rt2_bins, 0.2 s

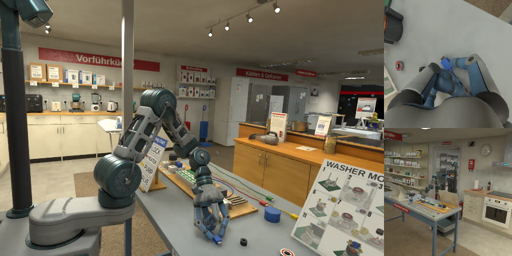R 519 -141 20, -4 -62 -79, 6 78 -62, 0, tips 0 21 129, 19 0 157, 0 -19 96, -18 0 156. Base. Camera 147 -696 467, 43 89 -15, 90 -43 5

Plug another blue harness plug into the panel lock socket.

0 128 128 128 128 128 128 255 128 128 128 121 128 125 128 128 128 135 128 124 128 128 128
